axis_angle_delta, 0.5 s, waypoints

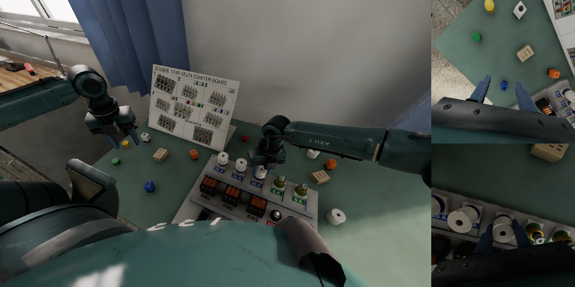R 465 20 52, 0 0 -100, 50 -87 0, 39. L 302 448 171, 2 -1 -100, 65 -76 2, 52. Base. Head 25 47. Camera 102 34 550, 62 29 -73, 42 -91 0

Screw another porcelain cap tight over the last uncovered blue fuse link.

right position: 0.0 0.0 0.0; rotation: -0.01 -0.01 -1.00 62.0; gripper: 2.9
left position: 0.0 0.0 0.0
base: 0.0 0.0 0.0
